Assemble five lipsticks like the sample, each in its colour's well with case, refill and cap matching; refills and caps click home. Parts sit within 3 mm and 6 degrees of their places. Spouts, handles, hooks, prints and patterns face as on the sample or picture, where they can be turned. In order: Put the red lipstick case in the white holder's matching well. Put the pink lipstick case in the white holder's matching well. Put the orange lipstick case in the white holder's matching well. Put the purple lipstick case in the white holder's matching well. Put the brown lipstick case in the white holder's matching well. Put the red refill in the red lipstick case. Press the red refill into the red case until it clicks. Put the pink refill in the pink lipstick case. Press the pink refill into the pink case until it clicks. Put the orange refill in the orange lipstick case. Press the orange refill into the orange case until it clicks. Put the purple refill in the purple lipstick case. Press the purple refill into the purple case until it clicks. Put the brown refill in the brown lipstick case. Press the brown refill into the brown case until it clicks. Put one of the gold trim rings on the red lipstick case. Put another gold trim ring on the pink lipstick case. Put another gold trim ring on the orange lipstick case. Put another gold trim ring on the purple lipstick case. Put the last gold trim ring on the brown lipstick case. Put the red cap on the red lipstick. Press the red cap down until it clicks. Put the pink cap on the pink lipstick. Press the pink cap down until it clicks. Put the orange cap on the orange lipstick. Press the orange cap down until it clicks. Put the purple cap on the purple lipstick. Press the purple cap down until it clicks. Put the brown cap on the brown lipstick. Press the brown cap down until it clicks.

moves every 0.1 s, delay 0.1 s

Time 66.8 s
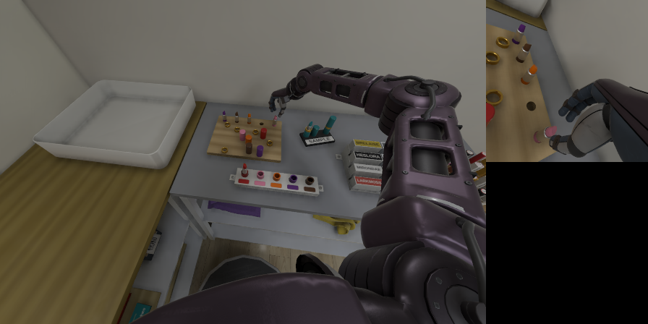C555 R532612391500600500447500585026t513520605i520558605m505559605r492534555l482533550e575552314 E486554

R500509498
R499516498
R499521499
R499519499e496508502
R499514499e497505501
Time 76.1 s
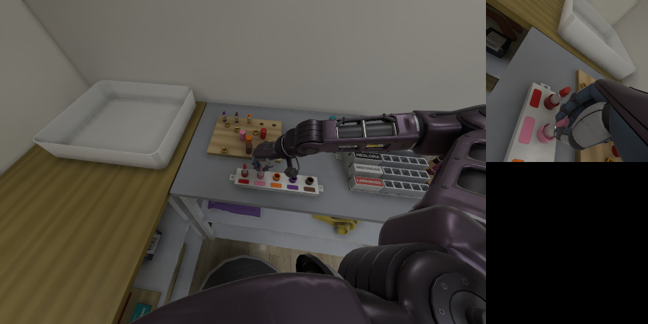C555 R514616327500600500412500548006t513531604i520548605m505549606r492534553l482533548e595551298 E486554

R499501499r500500498l500500498
R499503500r500500498
R500506500r500500498l500500498
R500509500t502515495i499493498m499491496r500501498
R500511500t502517494i499492497m499490495r500501498l500501498
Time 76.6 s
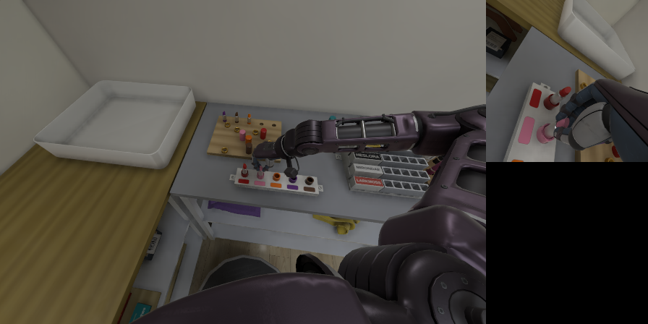C555 R514617328499600501412499548005t513531604i520548605m505549605r492534549l482533545e595552299 E486554

R500512500t502518493m499489495
R501513500t502515494i498493497m500492496r500501499
Rt501511497i499496499m501495498
Rt501507498i499498500m501497499r500501501l500500501
Rr500500502l500500502
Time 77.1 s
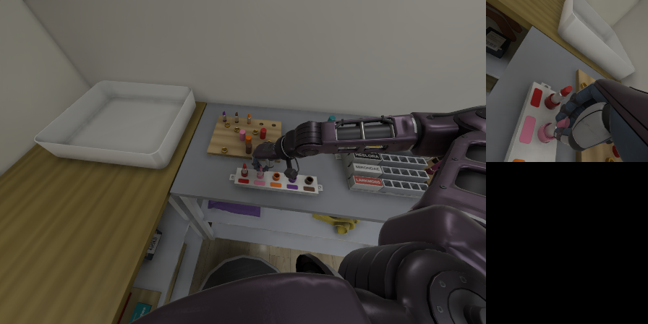C555 R514617328499600501412499548005t513530604i520547605m504548605r492535548l482534543e595552299 E486554

hold
R500510500r500499502l501499502
R500506500
R499502499
R499502499
R499502499r500500501
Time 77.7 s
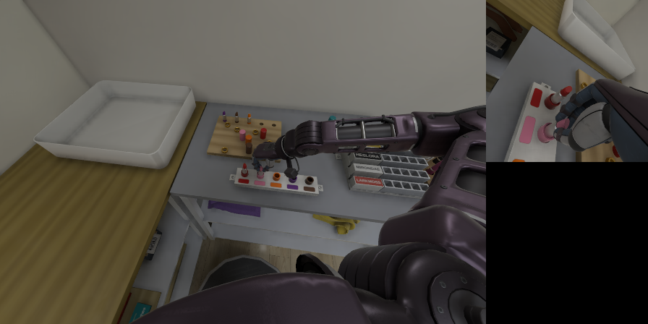C555 R514617328500600501412499548006t512530604i520548605m505548605r492535551l482533546e595552298 E486554

Rt501509498i499497499m500496498
Rt501510497i499496498m500495497r499500500
R499500500t501511497m500494497
Rt502512496i499495498r500501499l500501499
hold
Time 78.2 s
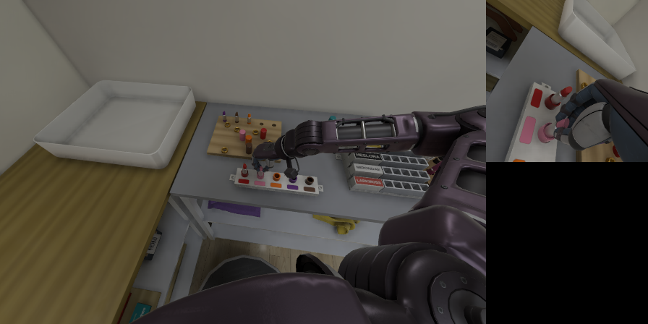C555 R514617327500600500412500548006t512530604i520548605m505549605r491534551l482533546e595552298 E486554

Rt502514495i499493498m500492496r500501498l500501499
hold
Rt501507498i499496499m500495498r500500499
Rt500499500i499500500m499500500r500500501
Rt500498500i500503500m500502500
Rt500496500i500505500m500505500
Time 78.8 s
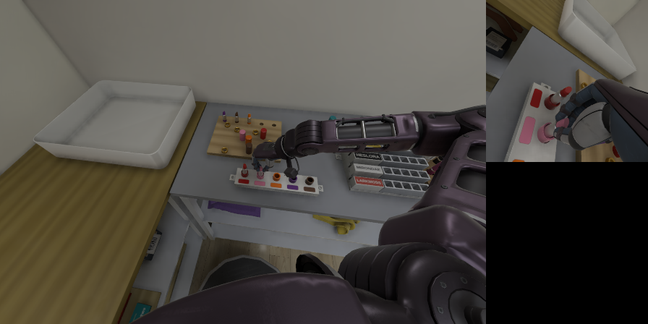C555 R514617327500600500412500548006t513530604i520548605m505549605r492535550l482535545e595552298 E486554

Rt500491500i500510500m500511500r500500501l500500501
Rt500490500i500510500m500509500r500500502l500500502
Rt500493500i500505500m501505500l501498503
Rt500498500
R499497499r500500502l500499502
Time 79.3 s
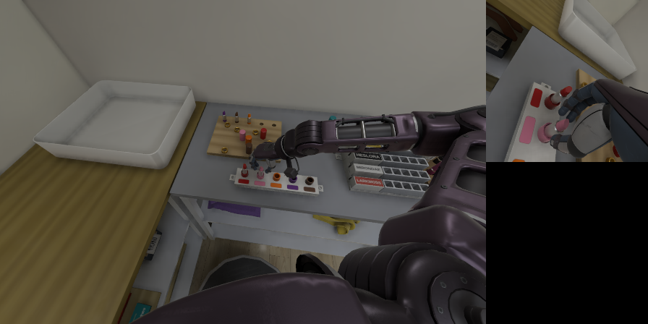C555 R514617327500600500412500548027t512520604i520559605m505559605r492535552l482534547e595552298 E486554

R499492499
R499485504500501500500l500500502
R498479513500503500500r500499501
R496479526500506500500
R494483540500508500500
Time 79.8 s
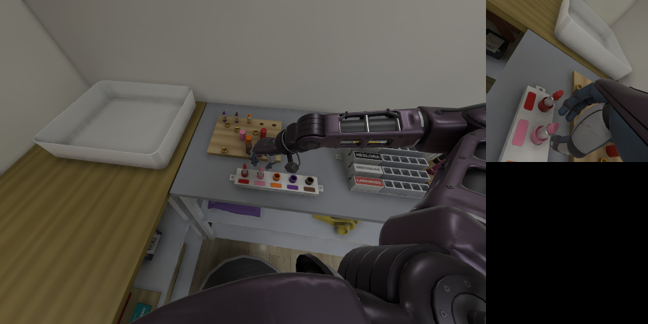C555 R513612330500600500413500549026t512520604i520558605m506559605r492535554l482533550e595550298 E486554

R493489550500511500500r500499501
R492493553500512500500e477491521
R492497553501512500500
R493498554501512499500
R493501555501512500500
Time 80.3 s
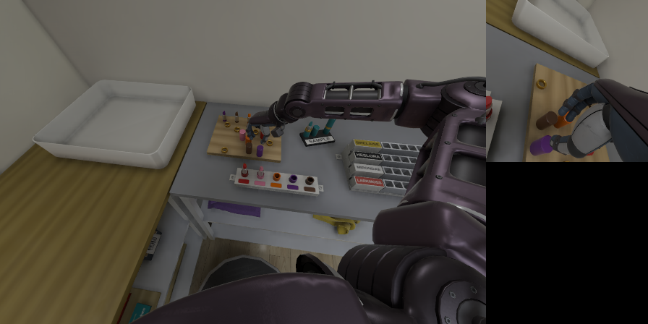C555 R511606352500600500423500563026t512520604i520558605m506559605r492534555l482533550e586545307 E486554

R493502554501512500500
R493505553501513500500
R493506553501513500500
R493508550501512500500e462507518
R494509545501510500500
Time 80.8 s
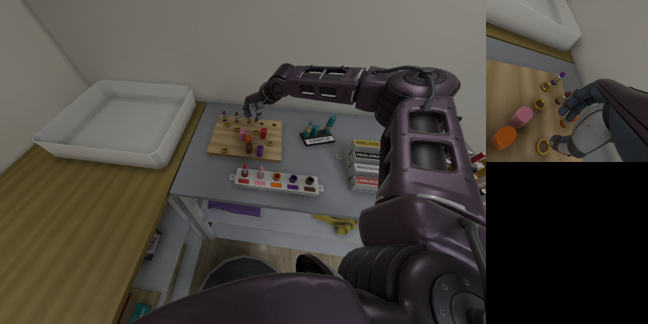C555 R507607380500600500438500578026t512520604i520558605m506559605r492534555l482533550e570548317 E486554

R495509534501508499500
R497510521501505499500
R499507510
R500504503501501500500
hold
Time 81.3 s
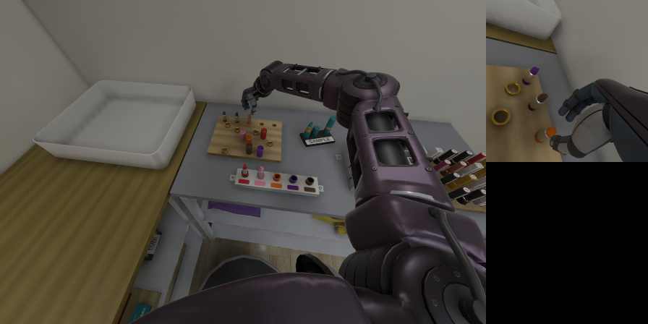C555 R506612395500600500447500585026t512520604i520558605m506559605r492534555l482533550e557553322 E486554

hold
hold
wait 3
R500498499
hold
hold
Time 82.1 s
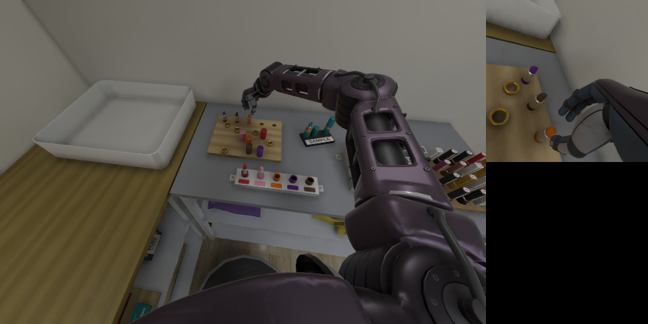C555 R506612395500600500447500585026t512520604i520558605m506559605r492534555l482533550e556553322 E486554

R499499498
hold
R499502499
R499506499
R499512499
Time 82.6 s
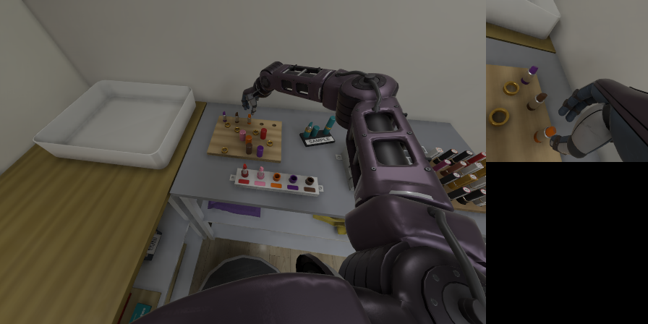C555 R506612395500600500447500585026t512520604i520558605m506559605r492534555l482533550e556553322 E486554

R499519499
R499521499
R500516499
R500510498
hold
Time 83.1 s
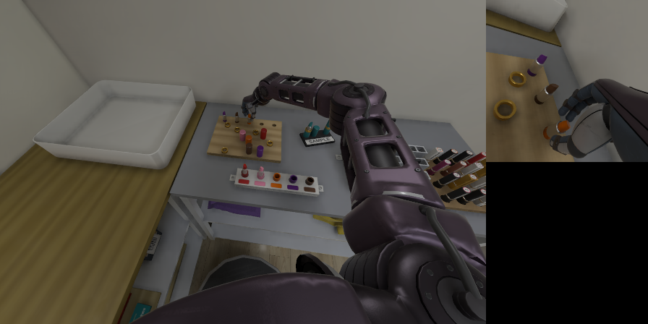C555 R506621395500600500447500585026t512520604i520558605m506559605r492534555l482533550e555558322 E486554

hold
hold
Rt500505500i500495500m500495500
hold
Ri500495500m500495500
Rt500504500i500495500m500495500
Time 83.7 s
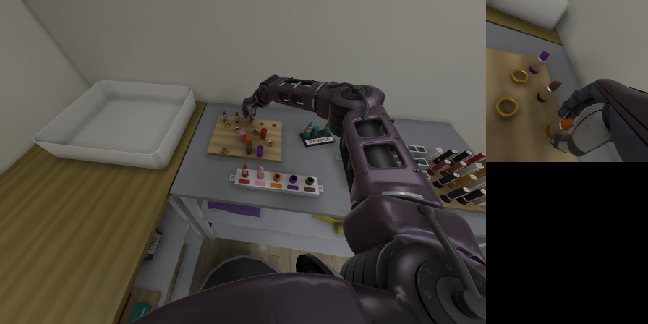C555 R506622395500600500447500585019t512523604i520555605m506555605r492534555l482533550e555559322 E486554

Rt500504500i500495500m500495500
Rt500504500i500495500m500494500
Rt500499500i500494500m500499500
Rt500503499i499498499m500498499
Rt501510497i499497498m499496497r500500499l500500499
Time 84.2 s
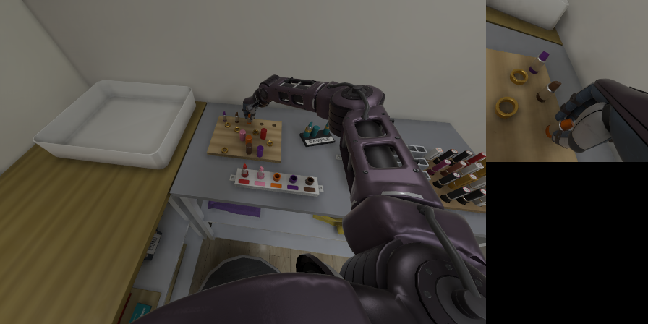C555 R506622395500600500447500585011t512525605i521549606m506550606r492534555l482533550e555559323 E486554

Rt502516495i499496498m499494497r500500497l501500498
R499498499t501512497i499496499m500495498
R499493499m500495498l501500498
R500486498i499495498r500500498l500500498
R502475491500498500500i499494498r500500498l500500498
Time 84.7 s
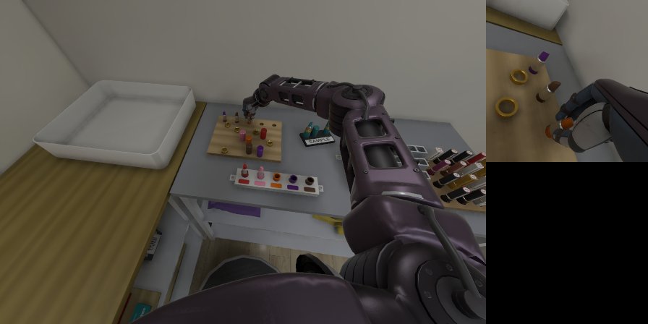C555 R506621395500600500447500585009t513528604i520549606m505550605r492534553l483533548e555558322 E486554

R505466482500496500500r500500498l500500498
R509467467500493500500t501511496r500500498l500500498e535474488
R513473454500491500500t501513496m500493497r500500498e543474482
R516483445499489500500t501514495i498493497r500501498l500501498
R517490442499488500500
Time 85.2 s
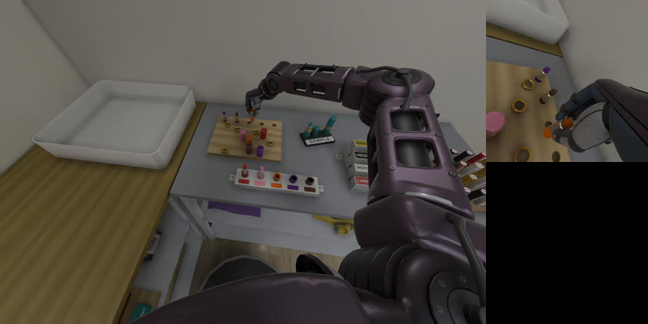C555 R509608384500600501441499580009t513528604i520549605m505550605r492533550l482533545e568548318 E486554

R517495441499487500500r500501499
R517498442499487500500l500501499
R517502442499487499500
R517505442499487499500r499501499e534505468
R516507442499487500500e532505466
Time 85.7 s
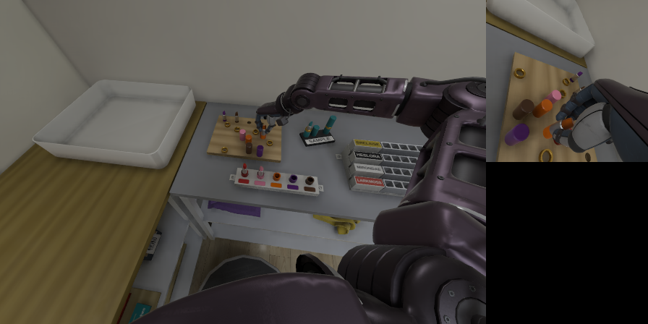C555 R518605356500600501425500566009t513528604i520549605m506550605r492535548l482534543e589547304 E486554

R516509443499488500500e531507464
R515511447499489500500
R513513454499490500500
R508512467499492500500
R504510481
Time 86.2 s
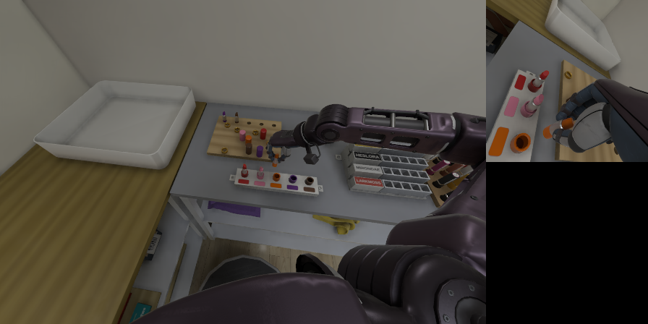C555 R525610330500600500414500551009t513528604i520549605m506550605r491535547l482535543e602551288 E486554

R501506492
R500503497
hold
hold
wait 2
R499500500
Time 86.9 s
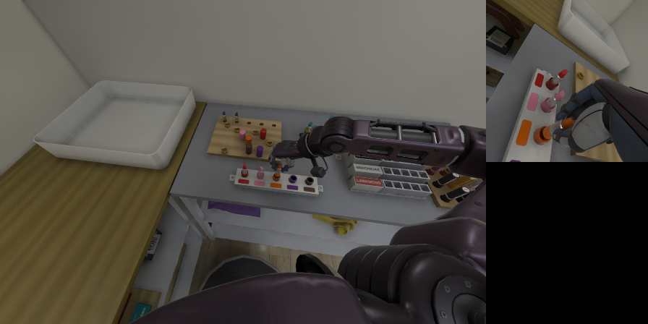C555 R527613325500600500412500548009t513528604i520549605m506550605r491535547l482535543e604553284 E486554

R499501500
hold
R499500500
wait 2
R499500499501499500500
R499501498502499500500
R499502498502500501500t500514496r500501499
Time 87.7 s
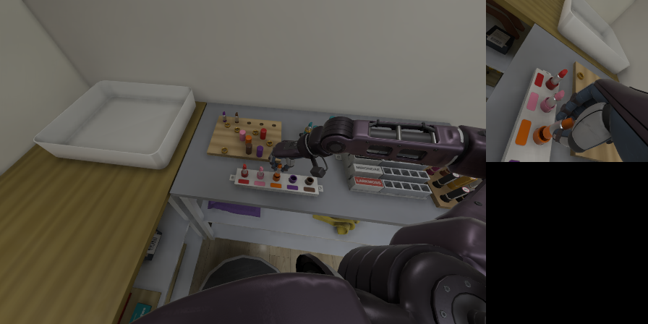C555 R527613325500600500412500547009t513528604i520549605m506550605r491535547l482535543e604553285 E486554

R499504499
R499506499501500500500
R499507500
R499506499
R500506500
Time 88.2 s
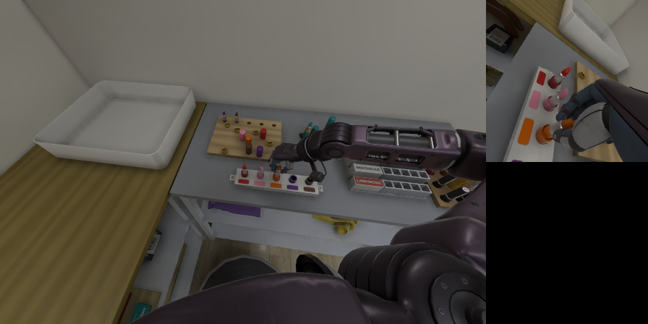C555 R527616325499600502412498547009t512528605i520549605m506550605r491536547l482535543e604553284 E486554

R499506500
R499506500
R499506499
R499506499
R499504500t501514495i499494498m499492497
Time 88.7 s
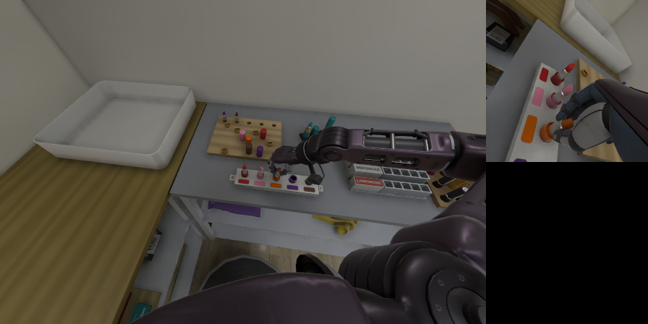C555 R527619325499600502412498547009t512528605i520549605m506550605r491536547l482535543e604554285 E486554

hold
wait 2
Rt500510497i499496499m500494498
Rt500503499i500499499m500498499
Rt500499500i500501500m500501500
Rt500497500i500503500m500503500
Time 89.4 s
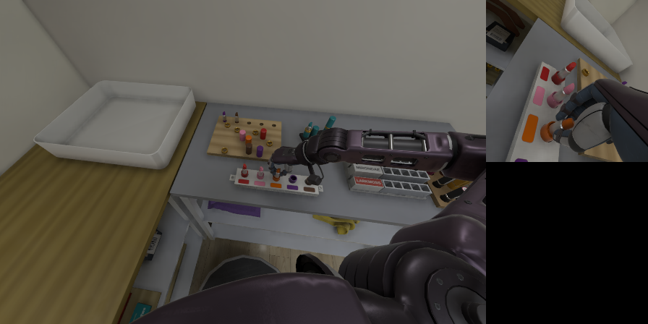C555 R527619325499600502412498547010t512527604i520549605m505551606r491536547l482535543e604554285 E486554

Rt500497500i500503500m500503500
hold
R499500499t500499500i500502500m500502500r500500501l500500501
Rr500497503l501498502
R499499499t501500500r500499504l500499504
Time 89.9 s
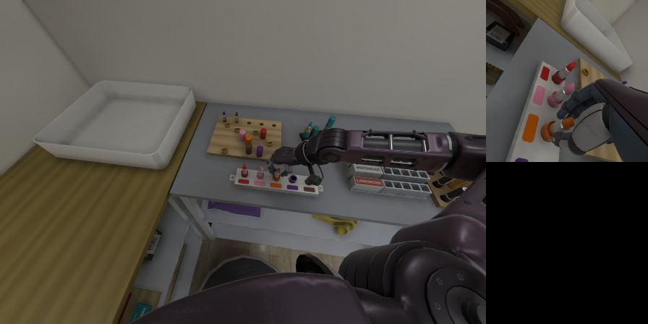C555 R527620325499600502412498547017t512524604i520553605m505554606r491536547l482535543e604554285 E486554

R499496500499500500500r500499503l500499503
R499494500498500499500r500500505
R499492500m500499499l500500501
R499493500r500500504l501500501
R499495500l501500501
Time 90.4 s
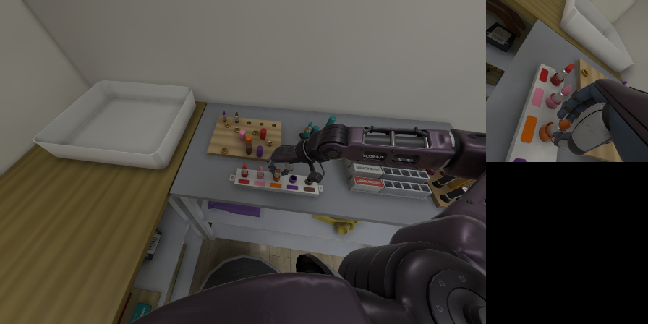C555 R527617325500600501412500547017t513524604i520554605m505554605r491534554l481533547e604554285 E486554

R499498499499500500500l500500501
Rl500500501
Rl500500501
Rt500501500i500499500l501500502
R499500500t500505500i500495500m500496500
hold
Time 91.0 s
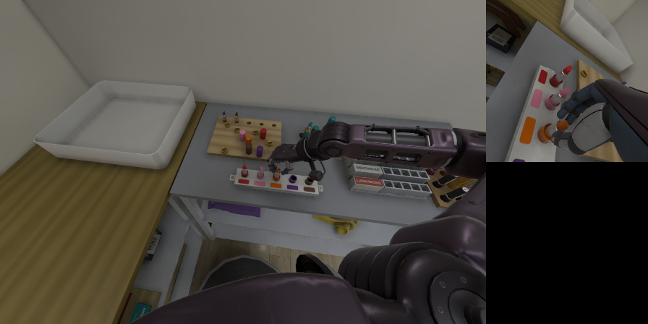C555 R527616325500600500412500547016t513525604i520553605m505554605r491534556l482533549e604553285 E486554

R499500501t500504500i500495500m500496500
Rt500504500i500495500m500496500
Rt500501500i500495500m500496500
Rt500502500i499499500m500499500
R500502499t501510497i499497498m500497498r500500499l500500499
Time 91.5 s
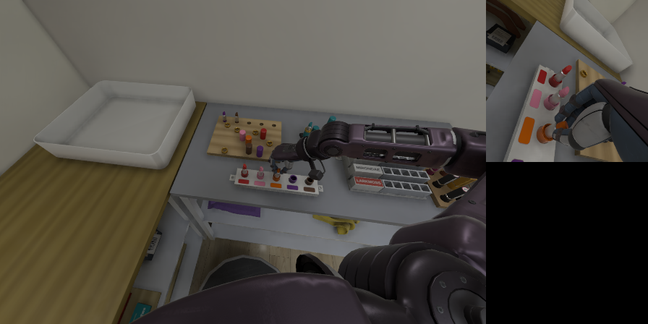C555 R527616326500600500412500547007t513528605i521546606m505549606r491534556l482533550e604553285 E486554

R500506500t502518493i498494497m500494496r500500497l500500498
R500509500t502520491i498492496m499492495
R500511500t502518493m499490496l501500498
R501512500m499490495r500500498l501500498
Ri498492497m500491496r500500498
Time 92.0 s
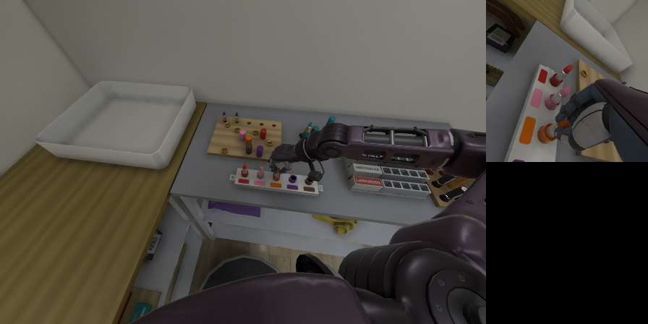C555 R527618326499600501412499547004t513531604i520546604m504550605r492534553l483533547e604554286 E486554

Rr500500498l500500498
R500511501499500499500
Rr500500498l500500498
hold
R501510501
R500506500r500501498l500501499
R500502500
R499501500
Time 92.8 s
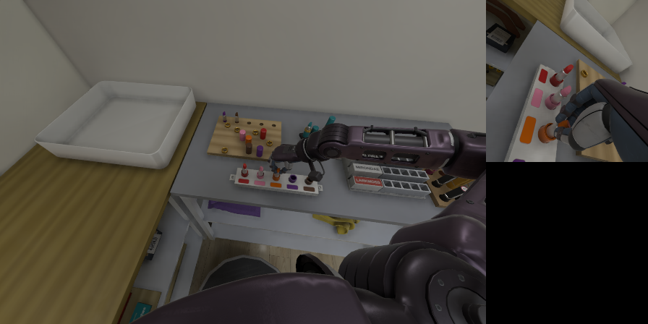C555 R527617326499600501412499547005t512531604i519546605m504550605r492534549l482533544e604554286 E486554

hold
R499502500
hold
R499500500500500500500
hold
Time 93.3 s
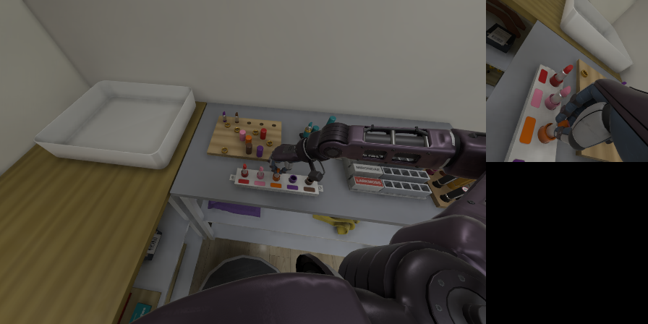C555 R527617326500600500412500547005t513531604i519546605m504550605r492535548l482534543e604554286 E486554

hold
hold
hold
R499500500
hold
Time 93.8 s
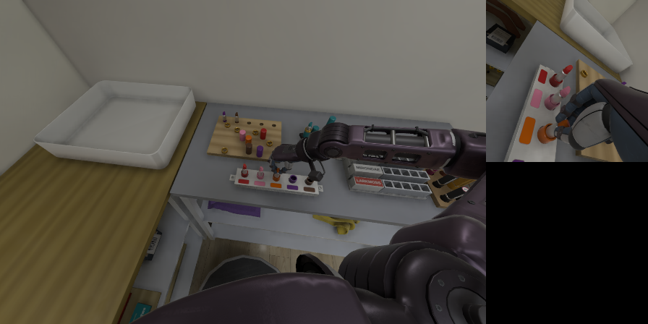C555 R527617325499600500412499547004t513531604i519547605m504550605r492535548l482534543e604554285 E486554

hold
hold
Rt501511496i499494498m500493497r500501499
Rt500502499i500499499m500498499r500500499
Rt500498500i500501500m500502500r500499500
Rt500497500i500504500m500504500r500500501
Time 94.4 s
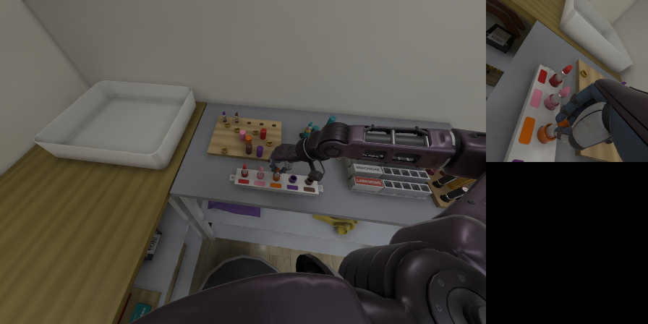C555 R527617326500600500412499547005t512531604i520547605m504550605r492535547l482534543e604554285 E486554

Rt500494500i500508500m500507500r500500501l500500501
Rt501490500i500512500m500508500r500499502l500498502
Rt501490500i500508500m500505500r500499505l500499504
Rt500495500m501502500
R499498499
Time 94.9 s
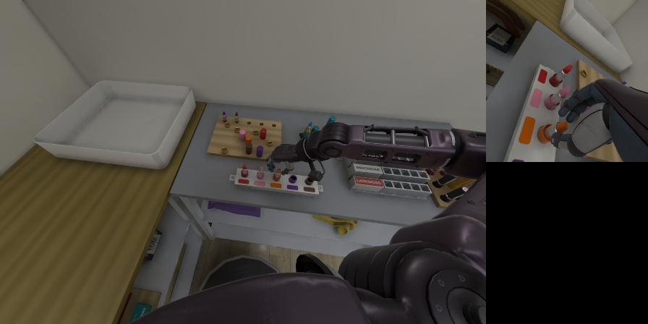C555 R527617326500600500412500547025t513521604i520558605m505559605r492534550l482533546e604554285 E486554

R499493499r500500502l500500501
R499488500500500499500r500500502l500500501
R498483502l500500501
R495482506500502500500l500500501
R488486516500505500500r500500501l501500501
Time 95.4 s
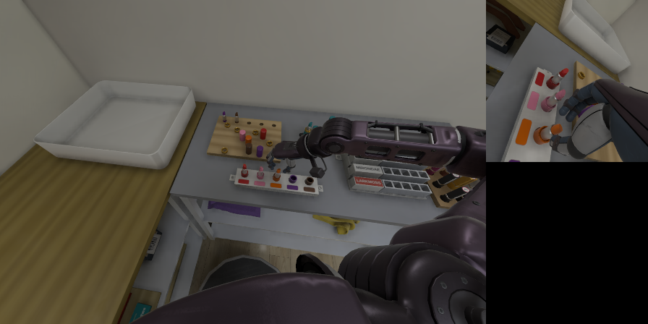C555 R527613326500600500412500547027t513519604i520559605m505559605r492534555l482533548e604553285 E486554

R480491528500508500500l501500501
R473494539500510500500
R470496544500512500500l500500501
R468497547500513500500e465493539
R467498547501514500500e462495537
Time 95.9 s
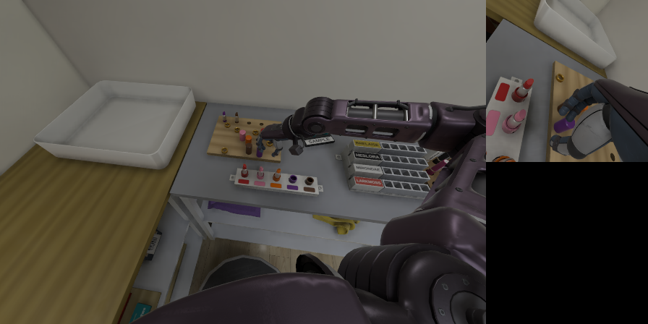C555 R517608340500600500419500559027t513519604i520559605m505559605r492534556l482533550e595550298 E486554

R467499548501514500500e460497534
R468500547501513500500e459499530
R468500548501513500500e456499528
R467500548501513500500
R467501548501514500500
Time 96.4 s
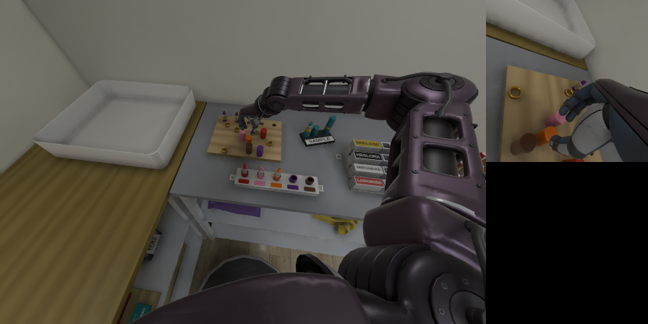C555 R502607364500600499434501575027t513520604i520559605m505559605r492534556l482533550e575548315 E486554

R468503548501514500500
R468504548501514500500
R469505546501513500500
R471506542501512500500
R476506536502510499500
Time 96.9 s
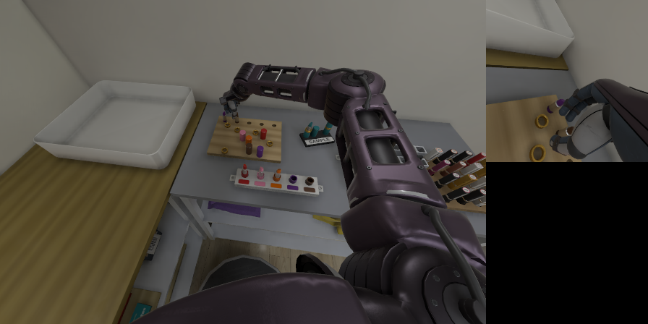C555 R486610388500600499453501588027t513520604i520559605m505559605r492534556l482533550e548553324 E486554

R484507524502507499500
R491507514501504500500
hold
hold
hold
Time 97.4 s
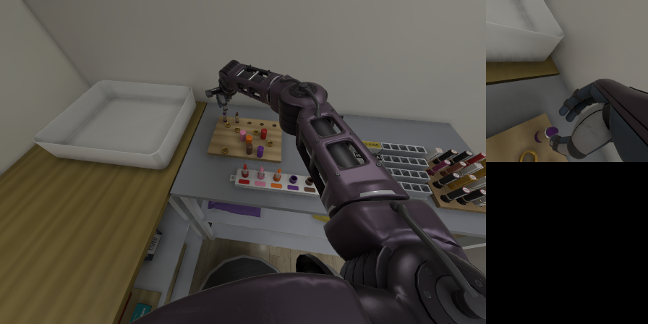C555 R479613399500600499463501593027t513520604i520559605m505559605r492534556l482533550e528558324 E486554

hold
hold
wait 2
R500499498
hold
hold
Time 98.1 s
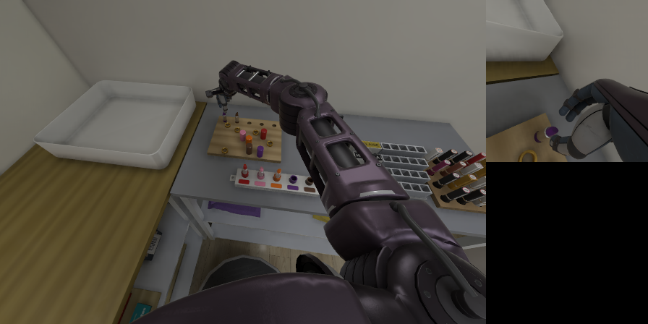C555 R479613399500600500463500593027t513520604i520559605m505559605r492534556l482533550e529558324 E486554

hold
R499503498
R499508498
R499516499
R499520499
R499519499
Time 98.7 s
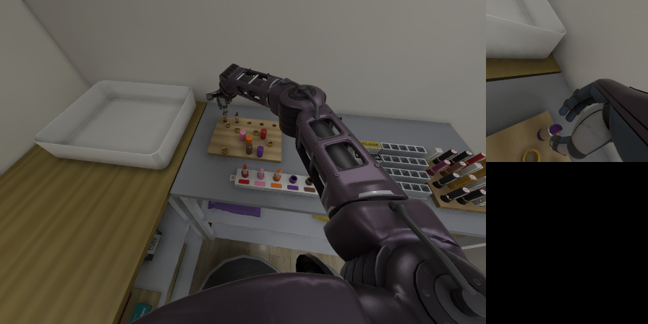C555 R479616399500600500463500593027t513520604i520559605m505559605r492534556l482533550e528560324 E486554

R499514499
R500507499
hold
hold
hold
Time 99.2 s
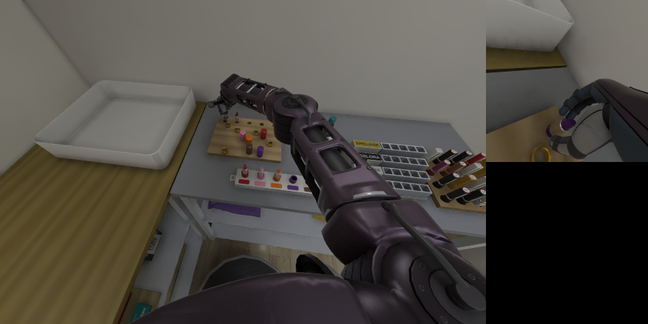C555 R479622399500600500463500593027t513520604i520559605m505559605r492534556l482533550e526564323 E486554

hold
Rt500504500i500496500m500495500
hold
Ri500496500m500495500
Rt500503500i500496500m500495500
Ri500496500m500495500
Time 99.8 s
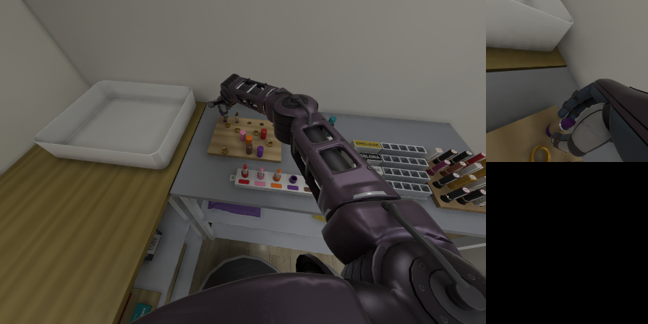C555 R479622399500600500463500593018t513523604i520555605m505554605r492534556l482533550e526564323 E486554

Rt500503500i500496500m500495500
Rt500503500i500496500m500495500
Rt500499500i500496500m500499499
Ri500496500m500500499
Rt500502500i500500499m500498499
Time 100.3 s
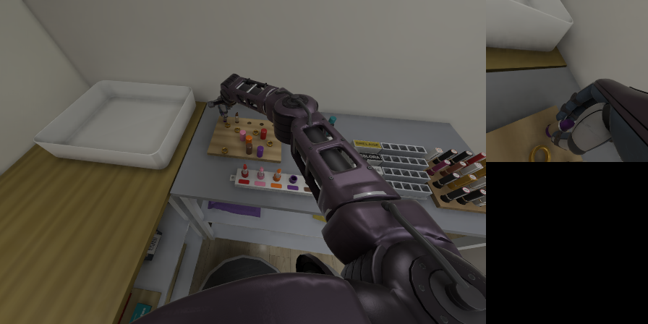C555 R479622399500600500463500593013t513524604i520549605m506549605r492534556l482533550e526564324 E486554

Rt501509498i500499499m499495499r500500499l500500499
Rt501513497i499497499m499494498r500500497l500500498
R499496499t501511497i499496499l501500498
R499490499i499495498m500494497l501500498e502492501
R502480495501499500500t500509497i499494498r500500498l501500498e515482504
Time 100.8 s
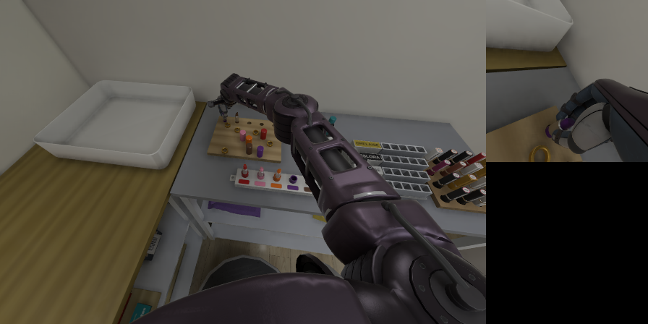C555 R479621399500600500463500593010t513526604i520549605m505548605r492534553l482533548e526564323 E486554

R508471487500498500500t500510497r500500498l500500498
R518468477500495500500t500511497r500500498l500500498
R527472466500492500500t500512496i499494498m500493497r500500498l500500498
R534480457500490500500t500514496m500492497r500500498
R536486453499490500500r500500498l500500498
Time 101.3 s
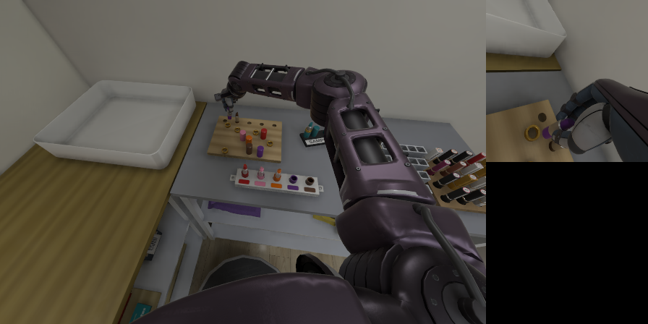C555 R487609389500600501456499590009t513526604i520549605m506548605r492533550l482533545e544553325 E486554

R537491452499490500500m499492496l500501498e560488482
R536494453499489500500r499501499e556492478
R537497452499489500500e554495474
R537499452499489500500e552498470
R537500453499489499500r500501499l500501500
